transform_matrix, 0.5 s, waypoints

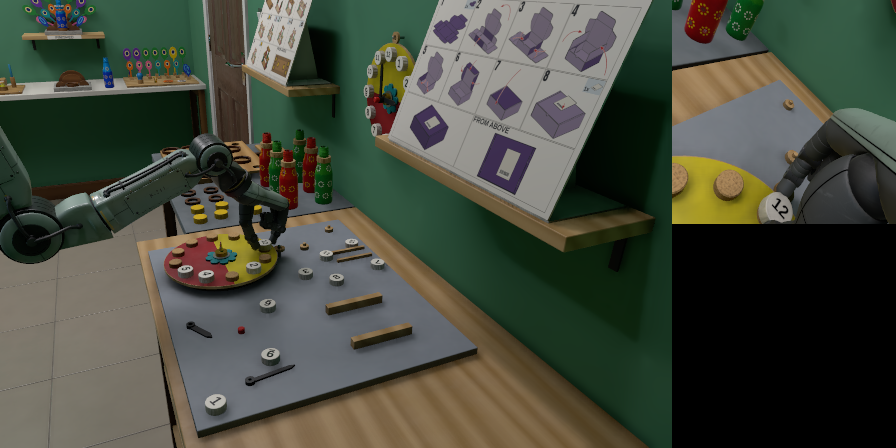R 567 -243 65, 0 0 -100, 93 -36 0, 13, tips 20 34 148, 21 80 150, 8 54 76, -14 52 68. Base. Camera -303 -932 610, 79 45 -42, 51 -86 2
matrix: 0.363 0.932 0.000 0.567 0.932 -0.363 -0.002 -0.243 -0.002 0.000 -1.000 0.065; gripper: 0.013; thumb: 0.020 0.034 0.148; index: 0.021 0.080 0.150; middle: 0.008 0.054 0.076; ring: -0.014 0.052 0.068
base: 0.000 0.000 0.000

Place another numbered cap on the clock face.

matrix: 0.363 0.932 0.001 0.567 0.932 -0.363 -0.002 -0.243 -0.002 0.002 -1.000 0.059; gripper: 0.018; thumb: 0.020 0.030 0.149; index: 0.021 0.083 0.150; middle: 0.009 0.053 0.077; ring: -0.014 0.051 0.068
